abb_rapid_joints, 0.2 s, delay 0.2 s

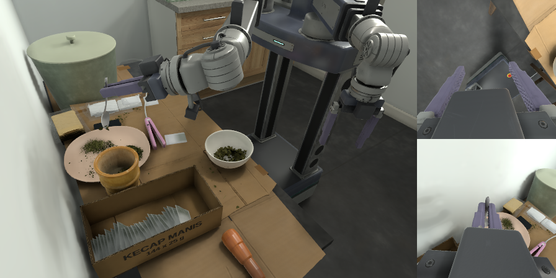R joints -45 203 229 -70 -90 90, 797 257 333, 66 -67 -34, -71 -70 1, 5. L joints 52 2 21 0 -90 0, 311 506 176, 0 0 -100, 79 -62 0, 80. Torso joints 686. Camera 884 750 608, -42 -63 -65, -85 53 4
T_ROB_R: MoveAbsJ [-44.8,202.9,229.3,-70.0,-90.5,89.6], vmax, fine, tool0;
T_ROB_R: g_MoveTo 5.2;
T_ROB_L: MoveAbsJ [52.1,2.2,21.4,0.1,-89.9,-0.2], vmax, fine, tool0;
T_ROB_L: g_MoveTo 80.0;
Set_torso [685.8];

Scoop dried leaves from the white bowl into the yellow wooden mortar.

T_ROB_R: MoveAbsJ [-46.0,185.6,211.6,-61.7,-92.0,91.2], vmax, fine, tool0;
T_ROB_R: g_MoveTo 5.9;
